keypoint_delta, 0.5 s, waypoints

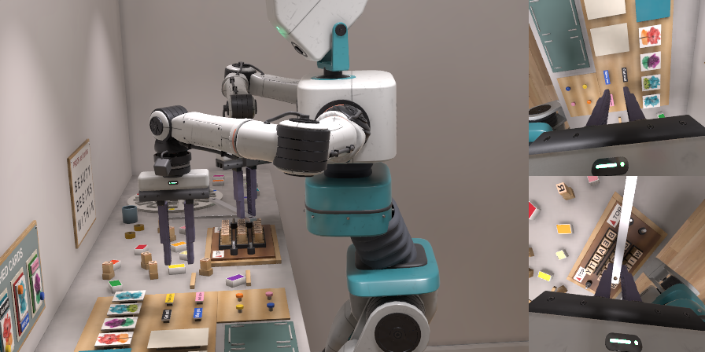R -65 515 1879, 0 100 0, 88 0 47, 18. L -181 480 1445, 0 100 0, -100 0 -4, 31. Base. Camera 1422, -1 22 98, 100 4 0

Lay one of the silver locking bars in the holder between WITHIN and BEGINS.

R510510420504499517495499485 L500500500500500500500500500 B500500500
